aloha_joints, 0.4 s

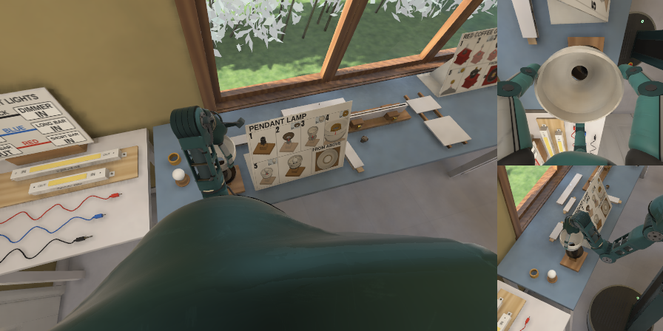R joints -5 21 128 -24 -113 -161, 461 -8 1040, 1 0 -100, -86 52 -1, 128, tips 0 -74 153, 62 36 153, -62 36 153. Torso joints 734. Base. Camera 91 -18 1610, 45 -13 -89, -28 -96 0
[-0.090, 0.371, 2.233, -0.427, -1.966, -2.802, 0.87, 0.000, -0.074, 0.153, 0.062, 0.036, 0.153, -0.062, 0.036, 0.153, 0.734, 0.000, 0.000, 0.000]

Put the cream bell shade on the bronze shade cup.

[-0.075, 0.308, 2.293, -0.420, -1.970, -2.805, 0.77, 0.000, -0.063, 0.155, 0.046, 0.026, 0.154, -0.047, 0.028, 0.155, 0.734, 0.000, 0.000, 0.000]
